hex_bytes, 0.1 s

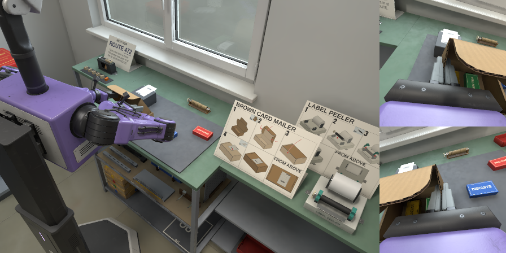R -251 879 1182, 59 43 68, 75 2 -66, 7. L -408 880 1309, 55 42 72, 80 -2 -60, 7. Base. Camera 1830, 1 65 76, 100 -1 0

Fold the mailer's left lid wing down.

79E8097E680A8F7802FFF7A67F87E57F48F97FCFE9800800800
